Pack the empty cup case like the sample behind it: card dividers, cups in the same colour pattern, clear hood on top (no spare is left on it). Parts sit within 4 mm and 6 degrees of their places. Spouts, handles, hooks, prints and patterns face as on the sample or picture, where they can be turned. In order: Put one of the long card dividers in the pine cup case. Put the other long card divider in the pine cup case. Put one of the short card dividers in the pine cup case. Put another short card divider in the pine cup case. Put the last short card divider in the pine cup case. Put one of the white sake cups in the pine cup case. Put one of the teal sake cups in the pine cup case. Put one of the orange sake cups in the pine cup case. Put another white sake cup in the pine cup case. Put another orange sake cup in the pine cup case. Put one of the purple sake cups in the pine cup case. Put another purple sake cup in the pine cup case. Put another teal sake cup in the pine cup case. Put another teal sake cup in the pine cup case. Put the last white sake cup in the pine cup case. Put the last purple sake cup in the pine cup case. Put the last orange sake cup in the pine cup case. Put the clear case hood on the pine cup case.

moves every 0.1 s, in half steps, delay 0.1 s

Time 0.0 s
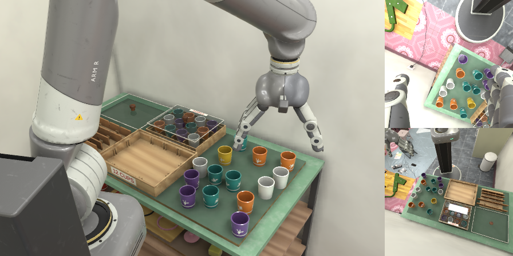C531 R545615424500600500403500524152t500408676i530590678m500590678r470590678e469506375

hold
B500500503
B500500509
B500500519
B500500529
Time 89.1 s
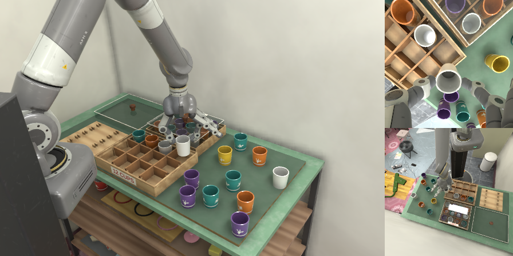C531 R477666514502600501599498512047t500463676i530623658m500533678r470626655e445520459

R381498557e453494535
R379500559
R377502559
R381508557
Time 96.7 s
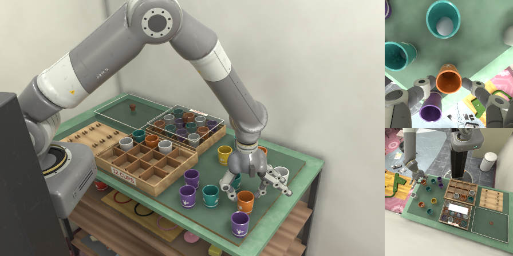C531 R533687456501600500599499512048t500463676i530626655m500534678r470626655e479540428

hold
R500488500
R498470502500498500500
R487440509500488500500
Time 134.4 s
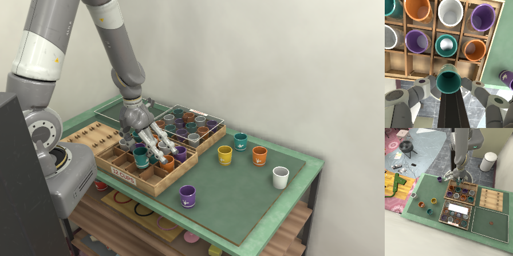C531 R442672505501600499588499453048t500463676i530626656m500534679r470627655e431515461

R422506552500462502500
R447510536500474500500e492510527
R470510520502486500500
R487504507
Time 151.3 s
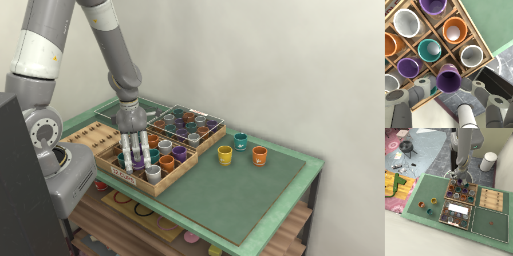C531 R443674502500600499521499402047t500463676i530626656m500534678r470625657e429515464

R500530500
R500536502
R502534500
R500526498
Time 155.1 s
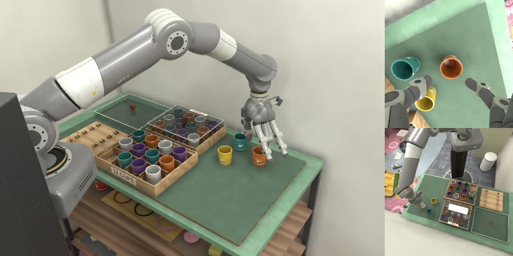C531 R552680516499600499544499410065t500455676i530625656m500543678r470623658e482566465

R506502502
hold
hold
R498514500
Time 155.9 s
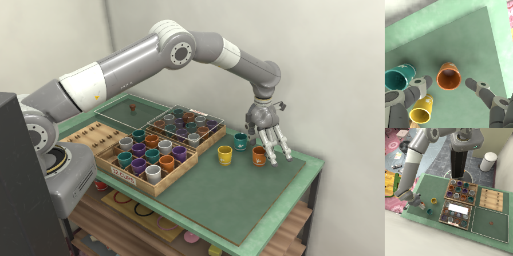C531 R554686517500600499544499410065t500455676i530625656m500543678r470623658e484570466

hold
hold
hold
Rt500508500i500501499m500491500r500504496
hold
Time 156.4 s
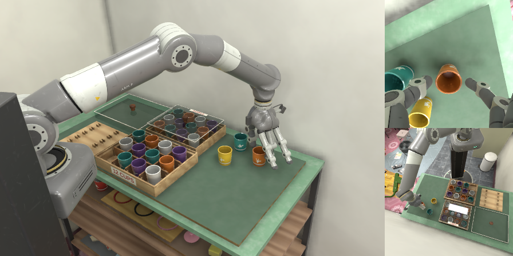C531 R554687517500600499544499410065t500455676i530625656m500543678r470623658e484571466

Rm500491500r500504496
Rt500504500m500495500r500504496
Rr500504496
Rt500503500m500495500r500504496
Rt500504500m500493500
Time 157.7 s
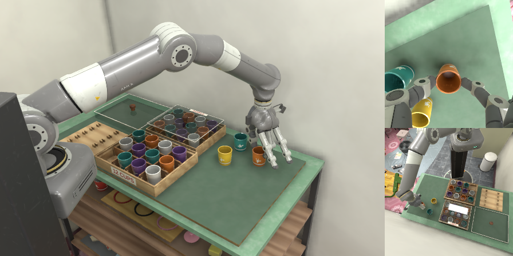C531 R554686517500600499544499410047t500463677i530626656m500534679r470626656e483570466

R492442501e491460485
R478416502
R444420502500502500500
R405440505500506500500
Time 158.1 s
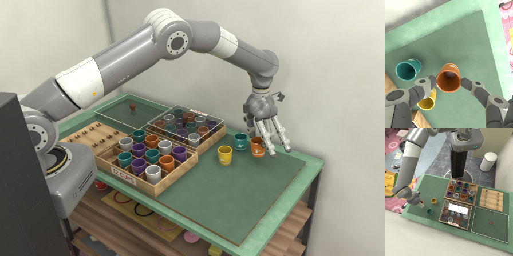C531 R548671517501600499543499410039t500466676i530626655m500529677r470626656e479556463

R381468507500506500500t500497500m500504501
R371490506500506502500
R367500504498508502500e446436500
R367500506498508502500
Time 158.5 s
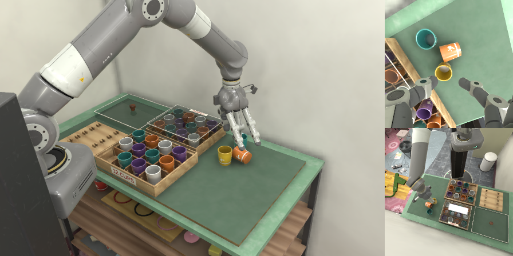C531 R520667519501600499538499408043t500465676i530626655m500532678r470626656e465537462

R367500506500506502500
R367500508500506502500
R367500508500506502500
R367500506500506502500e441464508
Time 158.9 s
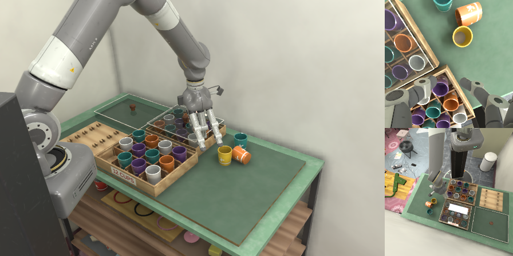C531 R490667520501600500533500406045t500464676i530626655m500532678r470626656e451526464

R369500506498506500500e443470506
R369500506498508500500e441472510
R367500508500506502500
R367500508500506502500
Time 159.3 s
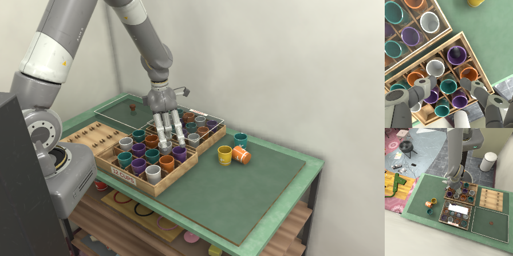C531 R460667522501600499528499404045t500464676i530626655m500532678r470626656e437519466

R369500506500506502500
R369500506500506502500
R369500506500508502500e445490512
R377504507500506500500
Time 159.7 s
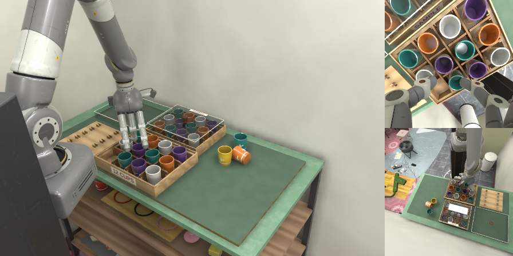C531 R434667523501600499524499403045t500464676i530626655m500532678r470626656e426517469

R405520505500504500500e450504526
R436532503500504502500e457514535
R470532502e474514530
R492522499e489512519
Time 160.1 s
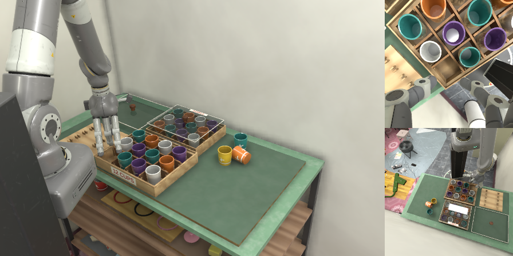C531 R415673524501600499520499402045t500464676i530626655m500532678r470626656e413518476

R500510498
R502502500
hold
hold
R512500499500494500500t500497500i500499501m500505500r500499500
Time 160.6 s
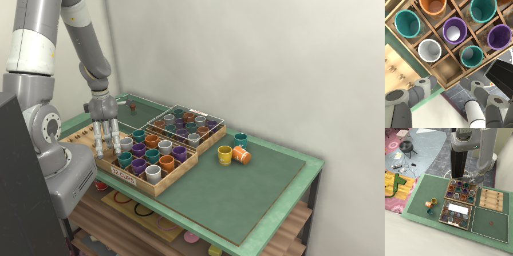C531 R415674524500600499520499402045t500464676i530626655m500532678r470626656e413519477

R532500498500484500500t500492500m500509500e508502501
R568500499500466500500t500493500r500501499
R600500498500450498500i500499501r500502498
R623500495500442498500
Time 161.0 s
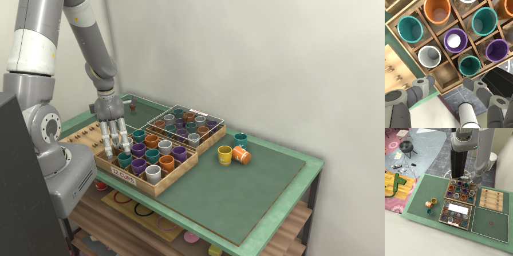C531 R423674524501600499534499406057t500459676i530625656m500539678r470621660e417519476

R629500496500438500500r500504496
R629500496502436498500e590516473
R629500496502436498500
R629498496500436498500
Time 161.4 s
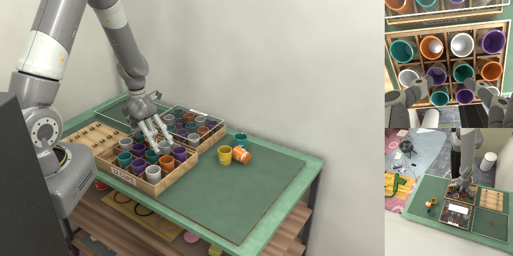C531 R454674523502600501577499437061t500457676i530625657m500541678r470621660e440523470

R629500498502436498500
R629500498502436500500
R631500496502436500500e586540456
R631500496502436498500e582544456
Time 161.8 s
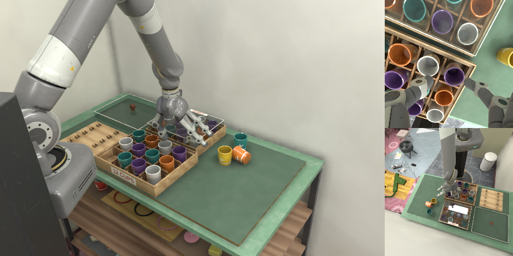C531 R480674522501600502597499476061t500457676i530625657m500541678r470622660e454528465

R629500496502436498500
R629500496502436500500
R629500496502436500500
R627504498502438500500
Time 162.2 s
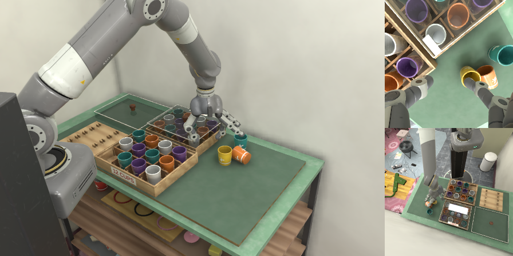C531 R513674521499600504595500531061t500457676i530625657m500541678r470622660e475543454

R621514497502440500500
R594532497502452498500e549578492
R562546499502468498500
R530540500
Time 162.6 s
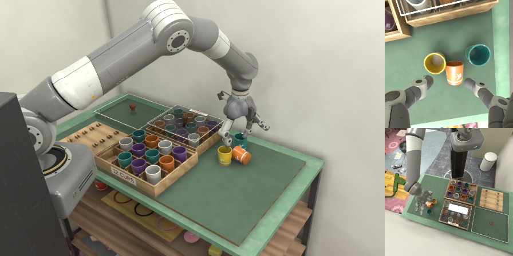C531 R535678520496600504577500564061t500457676i530625657m500541678r470622660e484557452

R508524503500496498500
R500510502
hold
hold
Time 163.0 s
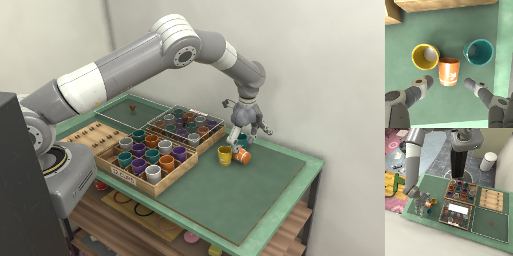C531 R539684520497600504572500569061t500457676i530625657m500541678r470622660e487563453

hold
R500518500
R500538500502498500500
R500542500
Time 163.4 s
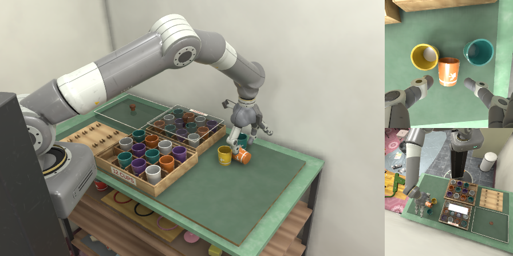C531 R539686520497600504572499569061t500457676i530625657m500541678r470622660e487564454

R500534500
R498528500
R498522500
R500512500
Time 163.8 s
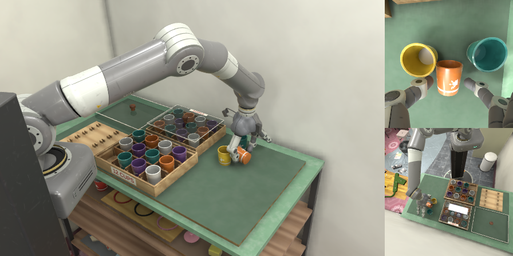C531 R539694520497600505572499570061t500457676i530625657m500541678r470622660e488570455

hold
hold
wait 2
Rt500508500i500502498m500491500
hold
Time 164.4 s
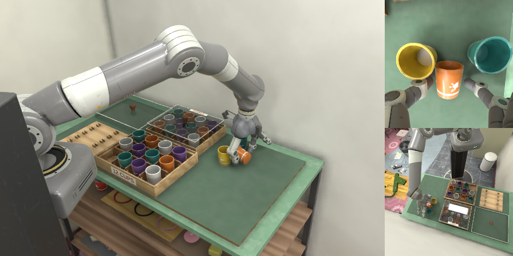C531 R539695520497600505572499570061t500457676i530625657m500541678r470622660e488570455

Rm500491500
Rt500504500
Rt500503500m500497500
Rt500504500m500495500
Rt500505499m500494499
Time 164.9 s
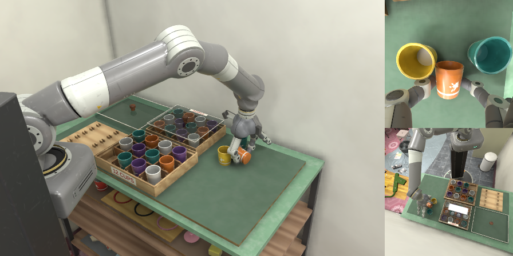C531 R539695520497600505572499570043t500465676i530627655m500532679r470622660e488570455

Rt500506499m500492499
Rt500507499m500491498
Rt500507498m500490497
Rt500507498
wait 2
R502494498500502500500
R506488494500504500500
R513486483500510500500
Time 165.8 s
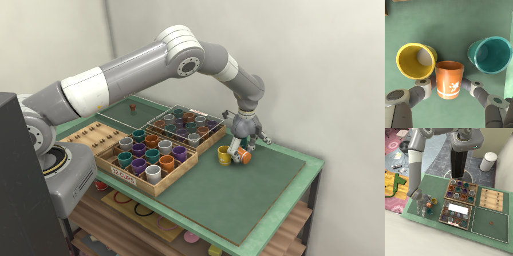C531 R539695520497600505573499569043t500465676i530627655m500532678r470622660e488569455

R518488469500516500500
R515490457500520500500
R508492448500524500500
R496494444500524500500
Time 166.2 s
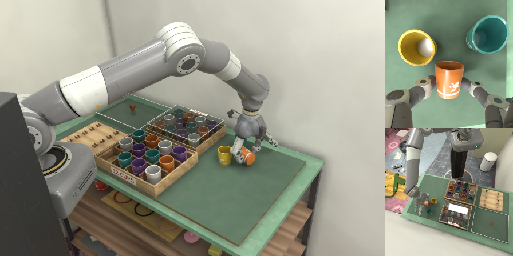C531 R542692513498600505581499559043t500465676i530627655m500532678r470622660e489565449

R484498441500524500500e497466462
R476502444498522500500e495468465
R474504452498518500500
R480506468500510500500
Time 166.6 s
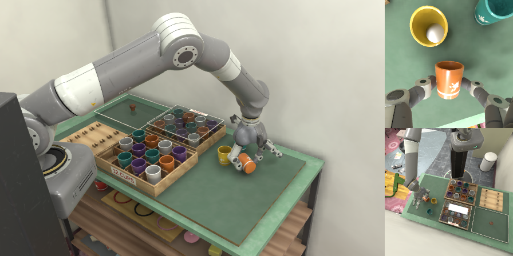C531 R539693500499600505590499543043t500465676i530627655m500532678r470622660e487558442

R487510483500504502500
R495512492
R498512498
R500506502
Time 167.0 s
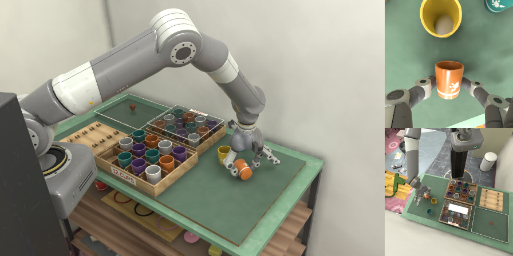C531 R536695497498600505592499540043t500465676i530627655m500532678r470622660e488558441

hold
R500500500
hold
R500500500500502498500t500501500m500499500r500503497
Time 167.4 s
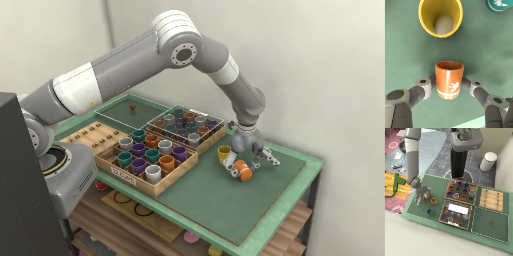C531 R536695497498600505591500540043t500465676i530627655m500532678r470622660e488558441

Rt500501500r500501499
R500500500500500500500t500499500m500501500r500501500
R500500500t500498500m500501500r500501499
Rt500497500m500503500
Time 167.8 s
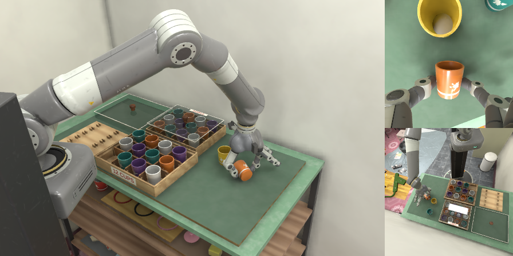C531 R537695497499600505592499540046t500464676i530627655m500533679r470621661e488558442

Rt500496500m500504500r500500501
Rt500490500i500499501m500510500r500502499
Rr500502498
Rt500494500i500498501
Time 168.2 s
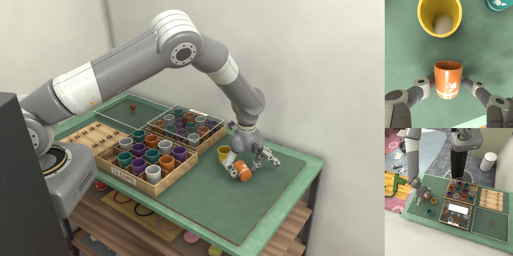C531 R537695497499600505592499540058t500458676i530626655m500540679r470622660e488558442

Ri500499501
hold
Rr500501499
hold
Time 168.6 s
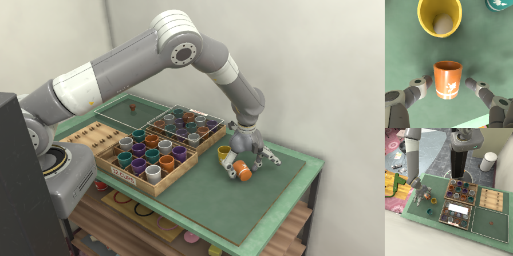C531 R537695497499600505592499540066t500455676i530625656m500544678r470624657e488558442

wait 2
R498498502496500498500
R498496504490500495500
R495498510481500493500
R493500514471500488500
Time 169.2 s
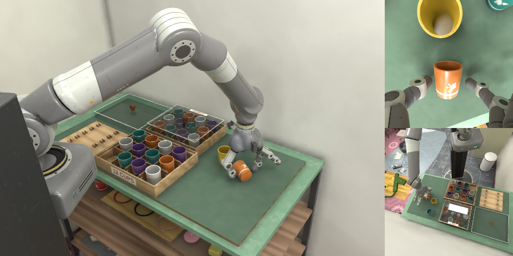C531 R536695497501600500592499540066t500455676i530625656m500544678r470625657e485557448

R493498519467498485500
R494498520465498483500
R495500516465500483500
R493502515465500483500
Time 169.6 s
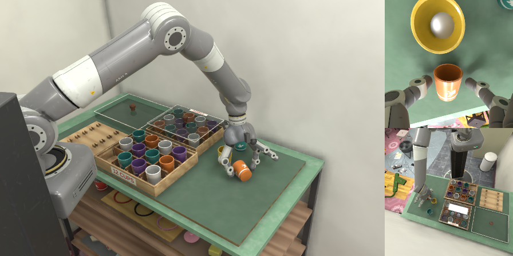C531 R535695500512596476591499540066t500455676i530625656m500544678r470625657e477559469

R493502517463498483500
R493502517463498483500
R493504515465500485500
R493504514467500485500
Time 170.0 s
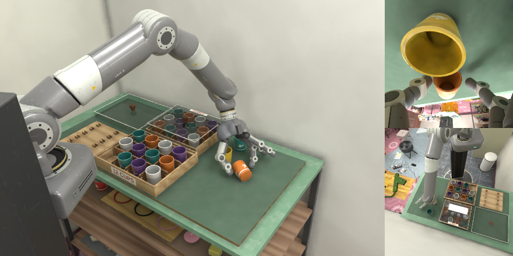C531 R534695503522585452591499541066t500455676i530625656m500544678r470625657e469570486

R495502512477498488500
R497500508486498493500
R500500502492500497500
R500500500
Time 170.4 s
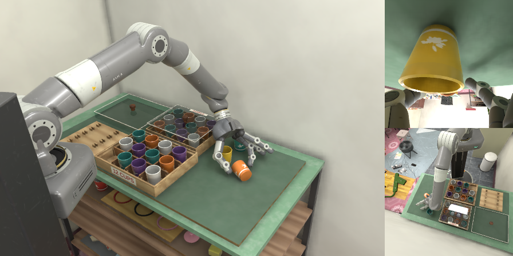C531 R533695505528575440591499541066t500455676i530625656m500544678r470625657e464577493

hold
hold
R498502498
R496502496500498500500
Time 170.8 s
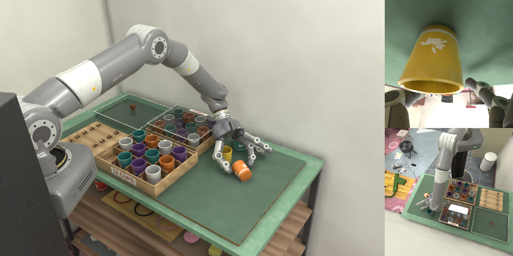C531 R533695505528574439591499541066t500455676i530625656m500544678r470625657e464577493

hold
hold
hold
Rt500511500i500501499m500490500r500502498
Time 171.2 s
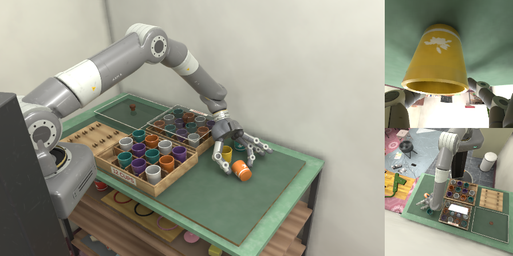C531 R533696504528574439591499542066t500455676i530625656m500544678r470625657e464576493

hold
Rm500490500
hold
Rt500503499m500496499
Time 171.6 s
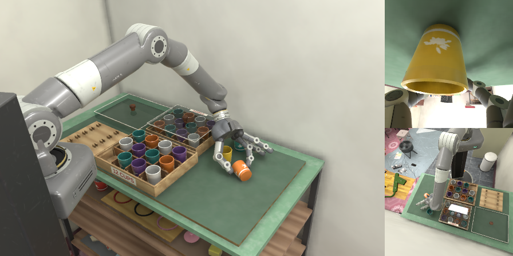C531 R533696504528574439591500542049t500463676i530626656m500535679r470626655e464576493

Rt500504499m500494499
Rt500506499m500492498
Rt500507498m500491497
Rt500508498m500490497
Rt500508498m500489497
hold
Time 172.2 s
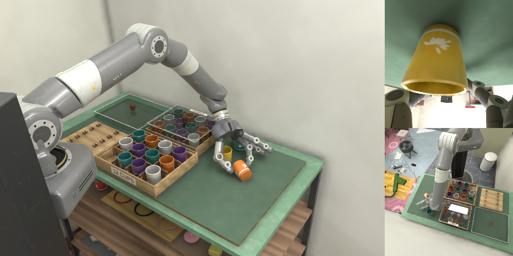C531 R533696504528574439591500542046t500465676i530626656m500534678r470626655e464576493

hold
R500486500e504490494
R500472500
R500458498502500500500
R498452498504500502500
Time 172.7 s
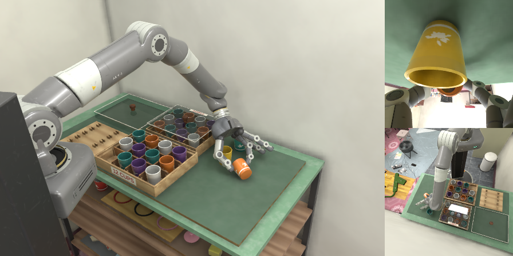C531 R533692504528575440591499542046t500465676i530626656m500534678r470626655e464572492

R498464496512500505500
R499484492521502510500
R499496490527502514500
R499496490531500514500
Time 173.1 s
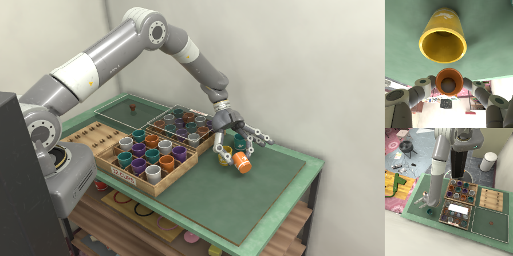C531 R532686503524583449591499541046t500465676i530626656m500534678r470627655e467560483

R499496492533500515500
R497496490533500515500
R497498488533500515500
R499498490533500517500
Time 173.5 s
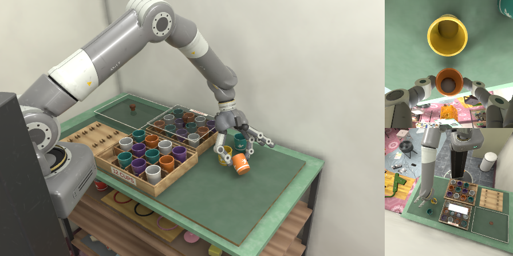C531 R531686502515594471591499542046t500465676i530626656m500534678r470627655e473551468

R499498490533502517500e537484409
R499500488533502515500
R499498488535500515500
R497498490535500517500
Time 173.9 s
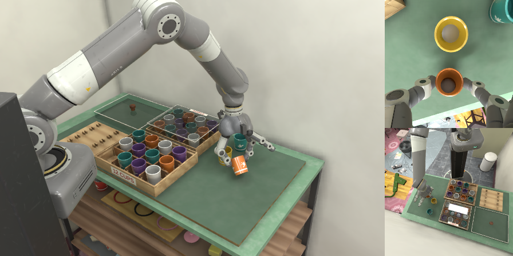C531 R531685500505600491591499541046t500465676i530626656m500534678r470627655e479548453

R499500488533500517500
R499502488533500517500
R497502490533500517500
R497502490533500515500
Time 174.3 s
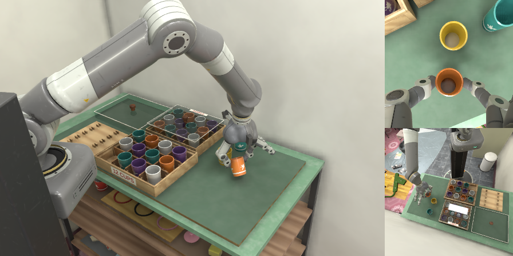C531 R530685499494598516591499541046t500465676i530626656m500534678r470627655e485550433

R499504490535502515500
R499504488535502517500
R499504488535500517500
R499504490533500517500
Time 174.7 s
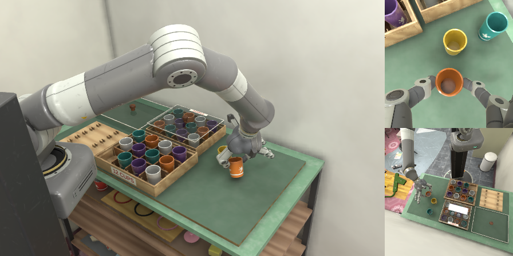C531 R529686497483590540591499541046t500465676i530626656m500534678r470627655e490560412

R497504492531500514500
R499502492529500512500
R498502494521500510500
R498502498512502507500
